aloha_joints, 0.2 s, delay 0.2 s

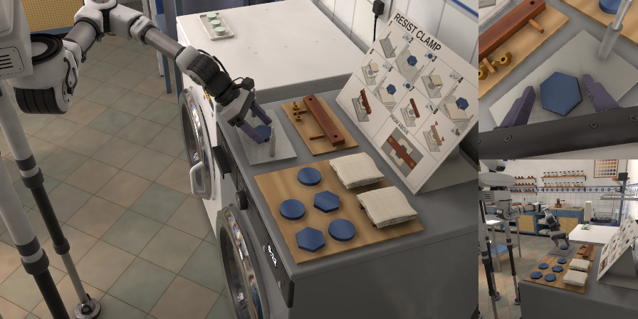R joints -67 94 100 127 119 41 -38, 748 -59 28, 57 -40 -72, -58 -81 -1, 74. Torso joints 605. Base. Camera 352 -1051 848, 24 72 -65, 94 -33 -2
[-1.174, 1.638, 1.743, 2.217, 2.081, 0.721, -0.657, 0.67, 0.605, 0.000, 0.000, 0.000]

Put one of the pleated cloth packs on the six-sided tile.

[-1.176, 1.671, 1.685, 2.234, 2.045, 0.766, -0.699, 0.67, 0.605, 0.000, 0.000, 0.000]
